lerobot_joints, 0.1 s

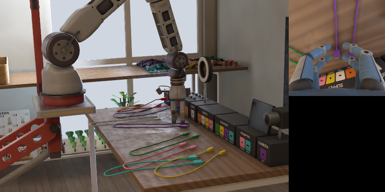R joints -4 45 118 1 16 -64, 741 37 38, 2 0 -100, 38 92 1, 29, tips 18 -23 147, 18 23 147, -18 23 147, -18 -23 147. Torso joints 446. Base. Camera 85 -1744 527, 27 94 -20, 96 -28 -3
{"j1.pos": -4.4, "j2.pos": 44.9, "j3.pos": 118.4, "j4.pos": 0.5, "j5.pos": 15.8, "j6.pos": -63.8, "grip.pos": 23, "thumb_x.pos": 18.4, "thumb_y.pos": -22.6, "thumb_z.pos": 146.9, "index_x.pos": 18.4, "index_y.pos": 22.6, "index_z.pos": 146.7, "middle_x.pos": -18.4, "middle_y.pos": 23.2, "middle_z.pos": 146.9, "ring_x.pos": -18.4, "ring_y.pos": -23.0, "ring_z.pos": 146.8, "t1.pos": 446.2, "forward.pos": 0.0, "left.pos": 0.0, "turn_left.pos": 0.0}

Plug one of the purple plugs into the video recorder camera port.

{"j1.pos": -4.4, "j2.pos": 45.5, "j3.pos": 118.4, "j4.pos": 0.5, "j5.pos": 15.2, "j6.pos": -63.7, "grip.pos": 23, "thumb_x.pos": 18.3, "thumb_y.pos": -21.9, "thumb_z.pos": 146.8, "index_x.pos": 18.4, "index_y.pos": 22.0, "index_z.pos": 146.6, "middle_x.pos": -18.4, "middle_y.pos": 23.3, "middle_z.pos": 146.9, "ring_x.pos": -18.4, "ring_y.pos": -23.1, "ring_z.pos": 146.7, "t1.pos": 446.2, "forward.pos": 0.0, "left.pos": 0.0, "turn_left.pos": 0.0}
